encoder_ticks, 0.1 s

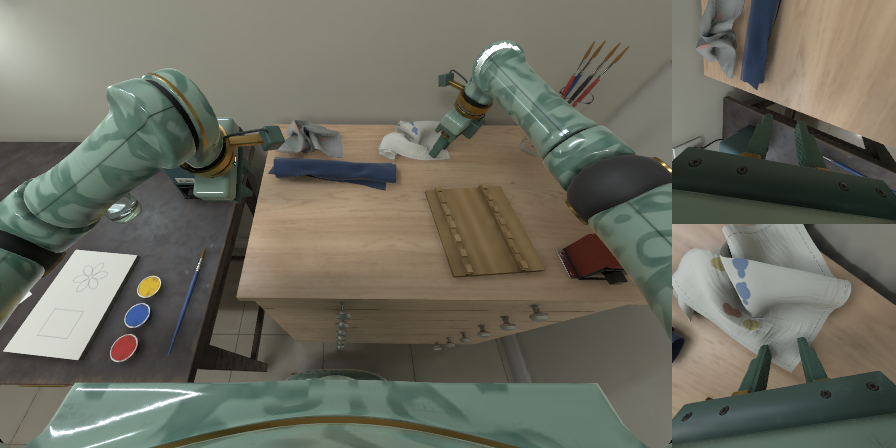R joints 78 24 -53 49 94 -104 4, 674 -266 837, 12 13 -98, 70 -71 -1, 36. L joints 64 37 -51 130 106 -144 35, 474 164 936, 43 0 -90, -90 1 -43, 30. Torso joints 259. Base. Head 0 58. Camera 169 0 1278, 53 0 -85, 0 -100 0
2930,2326,1447,2604,3120,869,2092,36,2777,2471,1467,3532,3252,405,2444,30,259,0,0,2048,2048,2708

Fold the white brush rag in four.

2928,2323,1447,2596,3115,876,2084,36,2777,2470,1467,3531,3252,405,2444,30,259,0,0,2048,2048,2708
